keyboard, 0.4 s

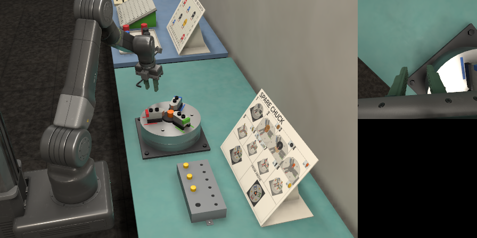R -123 904 1493, 8 98 16, 90 0 -44, 34. Base. Camera 1051, 0 59 81, 100 0 0

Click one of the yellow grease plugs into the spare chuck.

> d36 r20 s100 k7 j3
